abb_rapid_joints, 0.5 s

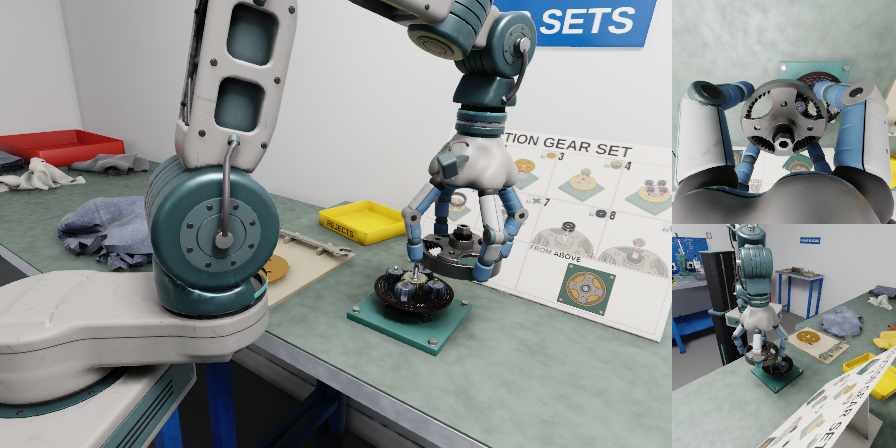R joints 73 -20 6 109 0 65 -73, 315 -424 137, 0 1 -100, 93 36 0, 107, tips 0 -63 157, 63 0 158, 0 64 158, -64 0 158. Torso joints 578. Base. Camera -241 -349 371, 92 17 -36, 20 -98 4
MoveAbsJ [72.7,-20.2,5.6,109.4,-0.4,65.2,-73.0], vmax, fine, tool0;
g_MoveTo 107.5;
Set_thumb [0.0,-62.7,157.3];
Set_index [62.8,0.0,157.9];
Set_middle [0.0,63.8,157.6];
Set_ring [-63.9,0.0,157.5];
Set_torso [578.4];
Set_base [0.0,0.0,0.0];

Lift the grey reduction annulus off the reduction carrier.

MoveAbsJ [80.1,-18.0,17.6,100.7,-0.1,61.8,-82.9], vmax, fine, tool0;
g_MoveTo 92.5;
Set_thumb [0.0,-40.7,154.6];
Set_index [30.3,0.0,152.7];
Set_middle [0.0,29.1,152.3];
Set_ring [-29.3,0.0,152.3];
